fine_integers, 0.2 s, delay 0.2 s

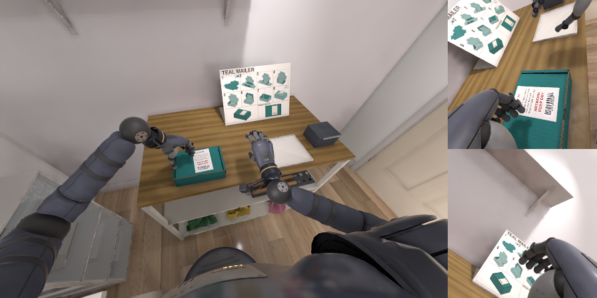R 492 -220 965, 82 -2 -57, 57 -1 82, 60, tips 15 9 124, 21 84 126, 4 85 125, -13 85 122, -27 87 109. L 500 52 946, -13 2 -99, -63 77 9, 71, tips 15 -4 124, 21 -89 126, 4 -90 125, -13 -90 122, -27 -88 109. Base. Head -14 50. Camera 126 -20 1423, 62 -15 -77, -24 -97 0
49238,-21960,96509,16590,16153,8409,6025,1453,915,12428,2119,8426,12557,412,8455,12498,-1263,8463,12172,-2737,8710,10906,49952,5241,94559,10166,-28462,-880,7079,1524,-387,12391,2118,-8939,12562,439,-8992,12523,-1253,-8999,12162,-2665,-8803,10944,0,0,0,-2440,8718

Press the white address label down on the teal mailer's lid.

49144,-21887,96557,16576,16155,8419,6039,1461,925,12430,2115,8481,12544,391,8403,12498,-1259,8469,12168,-2757,8686,10882,54199,194,91896,9998,-28609,-800,7064,1531,-398,12393,2120,-8977,12563,444,-8979,12521,-1251,-8986,12162,-2752,-9163,10804,-6,-1,0,-2433,8717
